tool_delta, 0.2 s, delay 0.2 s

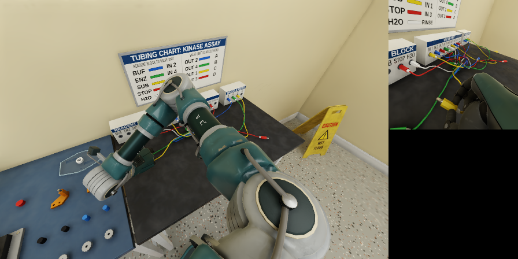R -209 524 331, -15 88 45, 74 -20 64, 1, tips 19 35 106, 19 56 108, 7 45 63, -10 44 55, -22 42 50. Base. Head -49 46. Camera 596, 0 72 69, 100 0 0

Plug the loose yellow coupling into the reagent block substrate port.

R548518543483496521499t503521487i504482487m500500500r500500500l501499501 B500500500 E500500
